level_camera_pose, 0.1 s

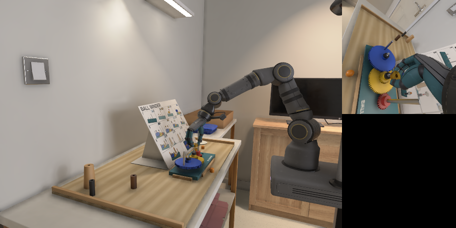R 108 279 954, 0 100 0, -90 0 -43, 20, tips 12 22 104, 20 55 105, 5 55 105. Base. Camera 391, 0 15 99, 100 -1 0
R527570488500600500410500457020t500500500i500500500m500500500 B500500500

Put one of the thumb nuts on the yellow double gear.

R527570488500600500410500457005t501515495i499493498m500492497
